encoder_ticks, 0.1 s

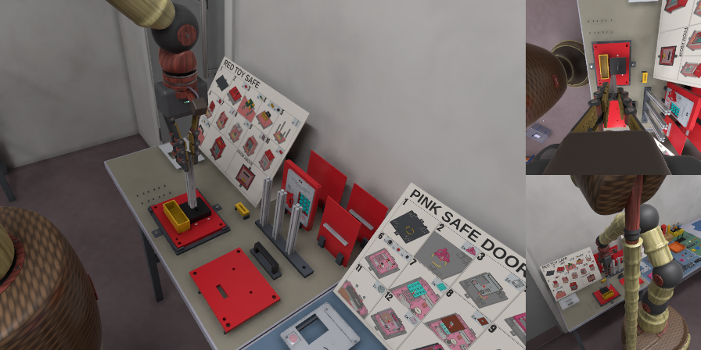R joints -4 -9 37 106 -1 46 -85, 466 31 1029, 1 -1 -100, 100 0 1, 15. Torso joints 234. Base. Camera 207 -564 1514, 48 60 -63, 81 -58 7
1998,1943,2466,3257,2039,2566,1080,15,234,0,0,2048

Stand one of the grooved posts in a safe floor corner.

1922,1924,2469,3281,2054,2562,1146,0,234,0,0,2048
